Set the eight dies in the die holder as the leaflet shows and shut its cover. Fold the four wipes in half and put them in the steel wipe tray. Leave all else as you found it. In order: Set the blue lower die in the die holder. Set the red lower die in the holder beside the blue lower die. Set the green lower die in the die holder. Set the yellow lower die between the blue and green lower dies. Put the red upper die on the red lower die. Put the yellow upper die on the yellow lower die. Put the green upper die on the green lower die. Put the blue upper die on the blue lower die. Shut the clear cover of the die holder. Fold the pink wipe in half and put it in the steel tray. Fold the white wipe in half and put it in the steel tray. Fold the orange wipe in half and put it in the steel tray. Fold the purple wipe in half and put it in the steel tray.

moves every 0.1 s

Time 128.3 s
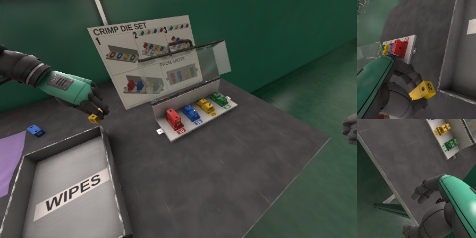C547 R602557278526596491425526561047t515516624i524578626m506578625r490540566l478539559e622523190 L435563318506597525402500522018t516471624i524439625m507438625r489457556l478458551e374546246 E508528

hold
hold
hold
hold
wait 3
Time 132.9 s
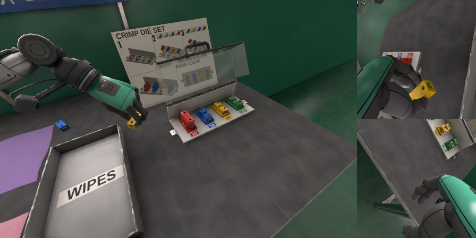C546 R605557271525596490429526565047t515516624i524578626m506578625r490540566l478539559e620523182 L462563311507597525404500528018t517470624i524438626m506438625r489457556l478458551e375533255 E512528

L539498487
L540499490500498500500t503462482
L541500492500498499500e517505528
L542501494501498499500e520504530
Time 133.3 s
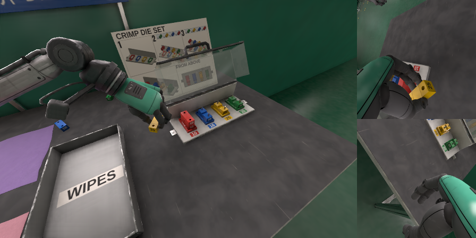C546 R605558271525596490429526565047t515516624i524578626m506578625r490540566l478539559e620523182 L479564308506597525403500525018t517470624i524438626m506438625r489457556l478458551e381536266 E512528

L542500494501497500500e523504531
L541500498500495500500e526504531
L540499503500493499500e528502529
L539500509501489499500e530501528
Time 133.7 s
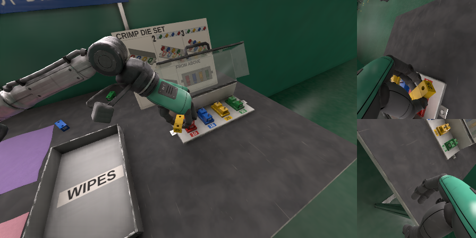C546 R605558271525596490429526565047t515516624i524578626m506578625r490540566l478539559e620523182 L496564308504597525401499517018t517470624i524438626m506438625r489457556l478458551e392538280 E512528

L539500515501486499500e533500527
L539501517500485500500e535498526
L538500518501485500500t502462482
L536500517501485500500
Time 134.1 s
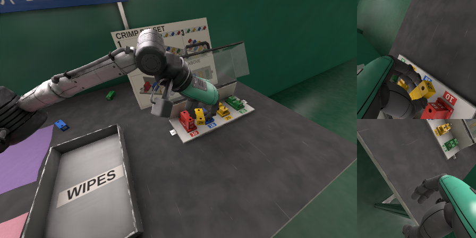C546 R605557271525596490429526565047t515516624i524578626m506578625r490540566l478539559e620523182 L512564315498597525400499495018t516470624i524438625m506438625r489457556l478458551e407537291 E512528

L534499516501486499500
L528499515502486499500
L522498514503485499500
L519498514503485499500
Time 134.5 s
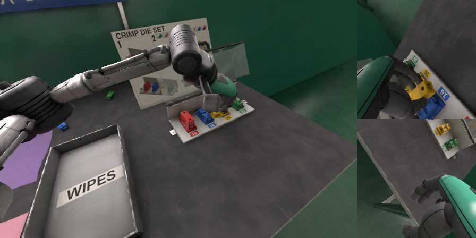C546 R605557271525596490429526565047t515516624i524578626m506578625r490540566l478539559e620523182 L524564321494596526403500475018t515470624i524438625m506437625r489457556l478458551e420536297 E512528

L518498514503485500500
L519499513503485500500
L519499514503486500500
L515499519502489500500
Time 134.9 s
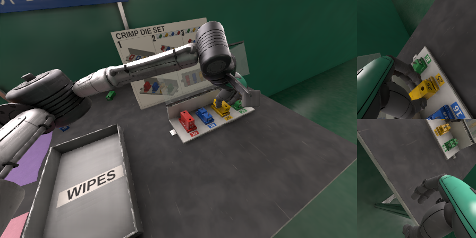C546 R605557271525596490429526565047t515516624i524578626m506578625r490540566l478539559e620523182 L532564327488595527410502456018t515470624i524438625m506437625r489457556l478458551e431534299 E512528

L510500524502492500500e516496502
L504503524e508498501
L501505519e502501500
L499504510
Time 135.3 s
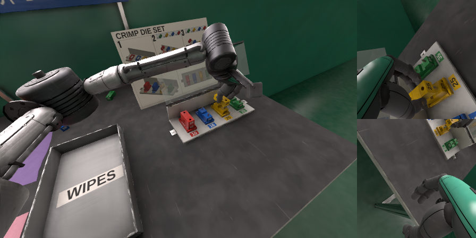C546 R605557271525596490429526565047t515516624i524578626m506578625r490540566l478539559e620523182 L533566336486595528413502451018t515470624i524438625m506437625r489457556l478458551e436533300 E512528

L499501503
hold
hold
L501500500500500499500
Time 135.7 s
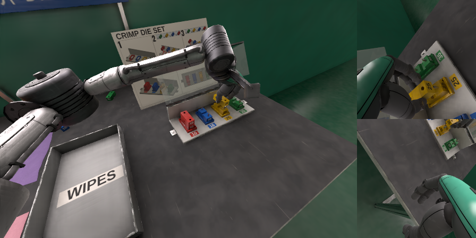C546 R605558271525596490429526565047t515516624i524578626m506578625r490540566l478539559e620523182 L533566337487595528413502451018t515470624i524438625m506437625r489457556l478458551e436534300 E512528

L502501500500501498500
L502502499500502498500
L502502499500502498500
hold
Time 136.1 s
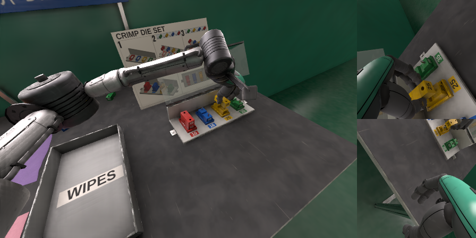C546 R605558271525596490429526565047t515516624i524578626m506578625r490540566l478539559e620523182 L535567336490595528412505453018t515470624i524438625m506437625r489457556l478458551e435535300 E512528

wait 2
L500500500
L501502500
L501503500
L501503499
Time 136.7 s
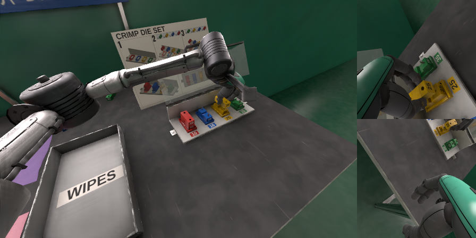C546 R605558271525596490429526565047t515516624i524578626m506578625r490540566l478539559e620523182 L535568337490595528412505453018t515470624i524438625m506437625r489457556l478458551e435536300 E512528

L500503499
L500503499
L500504500
L500504500
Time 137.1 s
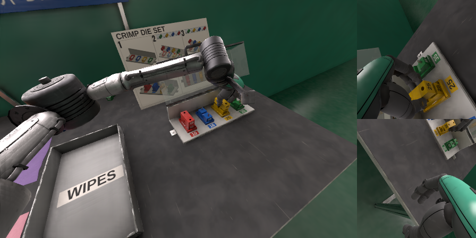C546 R605558271525596490429526565047t515516624i524578626m506578625r490540566l478539559e620523182 L535570337490595528412505453018t515470624i524438625m506437625r489457556l478458551e435537300 E512528

L500503500
L500502500
hold
hold
L500502500500501500500
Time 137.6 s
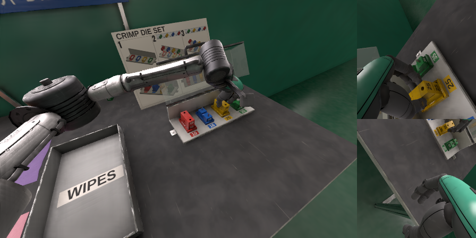C546 R605558271525596490429526565047t515516624i524578626m506578625r490540566l478539559e620523182 L535571337490595528412505453018t515470624i524438625m506437625r489457556l478458551e435537300 E512528

L500504500
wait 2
Lt503471489i497516494m500513494
L500502500t501490497i499505498m500505498
Lt500501500i500499500m500499500
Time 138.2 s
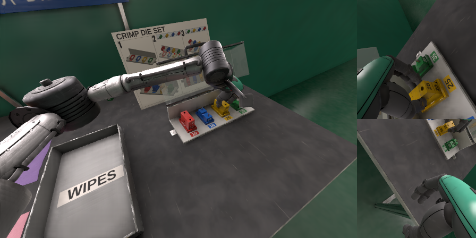C546 R605558271525596490429526565047t515516624i524578626m506578625r490540566l478539559e620523182 L535571337491595529411505454018t515471624i523438625m507437625r489457556l478458551e435538300 E512528

Lt500501500i501499500m499499500
Lt500501500i500498500m500498500
L500500500t500501500i500498500m500498500
L501494499t500505500i500494500m500494500r500501501l500501501
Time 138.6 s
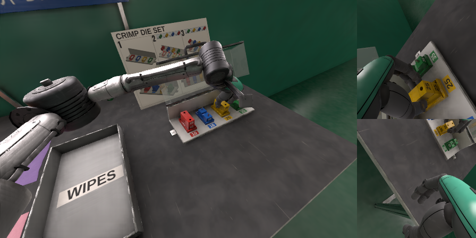C546 R605558271525596490429526565047t515516624i524578626m506578625r490540566l478539559e620523182 L535572337490595528411505454023t514473624i523436625m506435625r489457556l478458551e435538300 E512528

L501488496t501510500i500490500m500490500l500500503
L502484489t501512500i500488500m500488500r500502506l500501504
L501484481500501500500t500508500r500501504l501502506
L492487478499506500500r500502507
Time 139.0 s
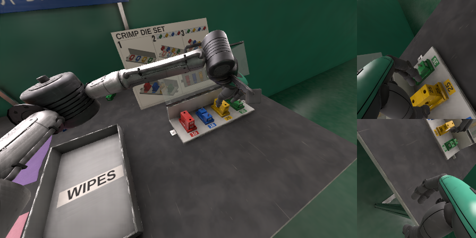C546 R605558271525596490429526565047t515516624i524578626m506578625r490540566l478539559e620523182 L536566332491595528411505454046t515484624i523423626m506423625r490459560l478459555e435535300 E512528

L481492478498511501500l501501502e476496497
L474496479498515502500r500501505l501500502
L471498479497517502500t500499500r500500502
L469498480497517502500
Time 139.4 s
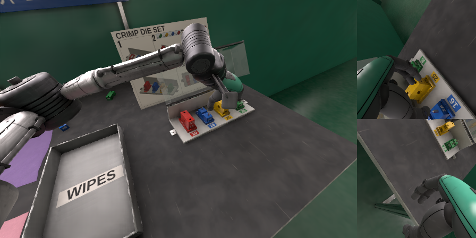C546 R605557271525596490429526565047t515516624i524578626m506578625r490540566l478539559e620523182 L526564323494596528404502472049t515485624i523422625m506422625r490460566l479461559e423535298 E512528

L468499480497517502500l500500501
L464499480498517502500
L459499480498517501500
L455500480499517500500
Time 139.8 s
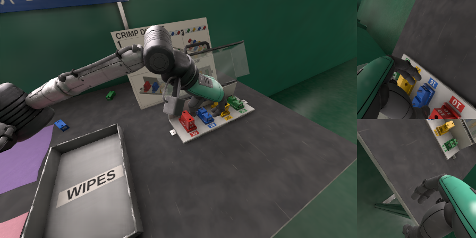C546 R605557271525596490429526565047t515516624i524578626m506578625r490540566l478539559e620523182 L512563314499596526400500496048t515485624i523422625m506422625r490460566l478461559e408537291 E512528

L454500480499517500500
L454499482499517501500e460498469
L454499485499515501500
L452499493499510500500
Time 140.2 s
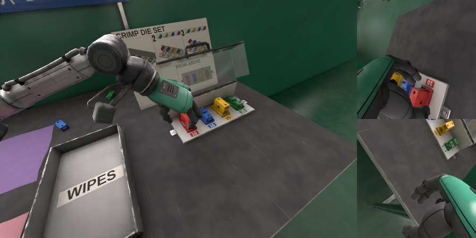C546 R605557271525596490429526565047t515516624i524578626m506578625r490540566l478539559e620523182 L493563307505596526402500520048t515484624i523422625m506422625r490460566l478461559e390537278 E512528

L450500501499506500500
L449500506499503501500
L450500507499502501500
L452500510
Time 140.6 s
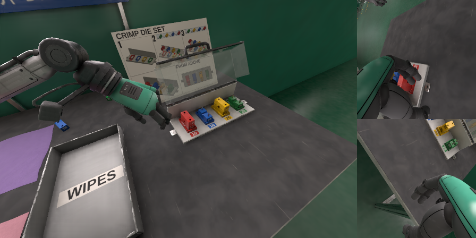C546 R605558271525596490429526565047t515516624i524578626m506578625r490540566l478539559e620523182 L472563308507597525403500526048t515484624i523422625m506422625r490460566l478461559e378535262 E512528

L453500514
L455500519500498501500
L457501523500496501500
L458501525500495501500
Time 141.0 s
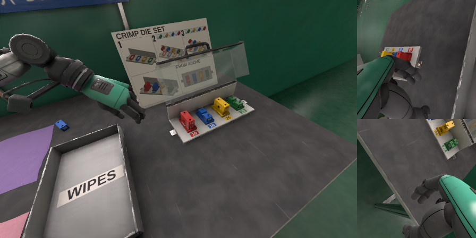C546 R605558271525596490429526565047t515516624i524578626m506578625r490540566l478539559e620523182 L453563315506597526403500523048t515484624i523422625m506422625r490460566l478461559e374532252 E512528

L458501526500495500500
L458501526500495500500
L460501527500495500500
L466502532500495501500
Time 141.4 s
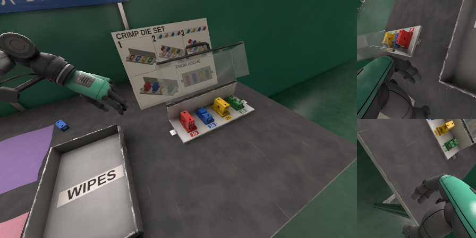C546 R605558271525596490429526565047t515516624i524578626m506578625r490540566l478539559e620523182 L436564326505597526401501516048t515484624i523422625m506422625r490460566l478461559e373532249 E512528

L471503537500495501500
L474504541500495501500
L475504542500495501500e512506527
L476504542500495501500e514504527
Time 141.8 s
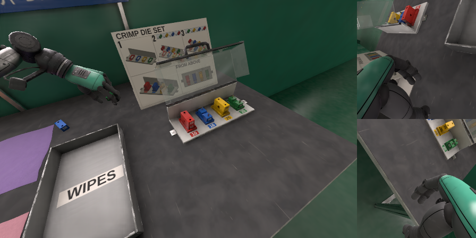C546 R605557271525596490429526565047t515516624i524578626m506578625r490540566l478539559e620523182 L424565343503597525400500510048t515484624i523422625m506422625r490460566l478461559e377535259 E512528

L476503542501495501500
L476503541501495501500
L476503541501495501500
L477507541501495501500
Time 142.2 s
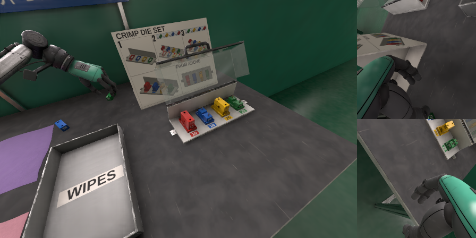C546 R605557271525596490429526565047t515516624i524578626m506578625r490540566l478539559e620523182 L413567360501597525400500503048t515484624i523422625m506422625r490460566l478461559e385537272 E512528

L478510539501496501500
L483513530
L490514519500499501500
L495509509
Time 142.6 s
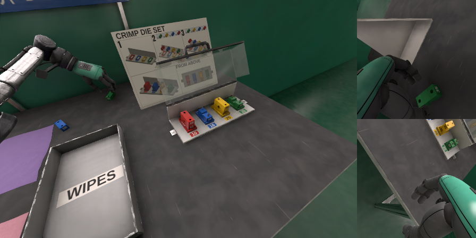C546 R605557271525596490429526565047t515516624i524578626m506578625r490540566l478539559e620523182 L405572373500597525400500499048t515484624i523422625m506422625r490460566l478461559e397536284 E512528

hold
L500499501
hold
hold
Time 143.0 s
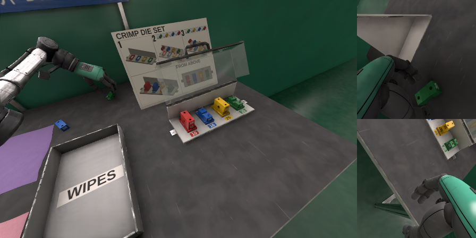C546 R605557271525596490429526565047t515516624i524578626m506578625r490540566l478539559e620523182 L405573374499597525400500499048t515484624i523422625m506422625r490460566l478461559e398536285 E512528

hold
hold
L500503500
L501508501
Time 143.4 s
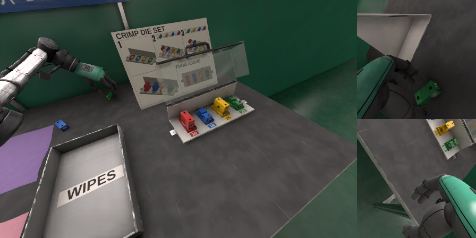C546 R605557271525596490429526565047t515516624i524578626m506578625r490540566l478539559e620523182 L405574374499597525400500499048t515484624i523422625m506422625r490460566l478461559e398536285 E512528

L501512501
L501514501
L501512501
L501508501
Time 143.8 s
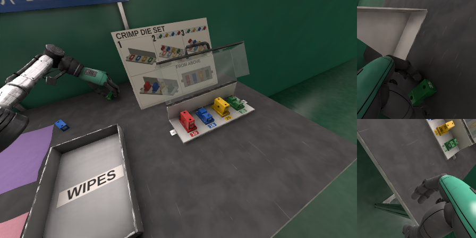C546 R605557271525596490429526565047t515516624i524578626m506578625r490540566l478539559e620523182 L406579374499597525400500499048t515484624i523422625m506422625r490460566l478461559e399538285 E512528

hold
L500501500
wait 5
L500500500
hold
hold
hold
Lt500495500i500505500m500505500
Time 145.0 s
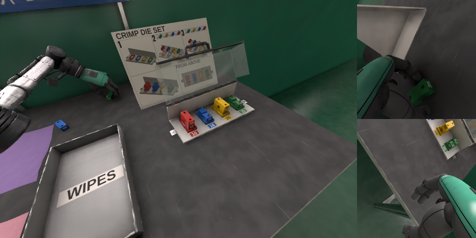C546 R605557271525596490429526565047t515516624i524578626m506578625r490540566l478539559e620523182 L406580375499597525400500499048t515484624i523422625m506422625r490460566l478461559e399539286 E512528

hold
Lt500495500i500505500m500505500
Lt500496500i500505500m500505500
Lt500496500i500505500m500505500
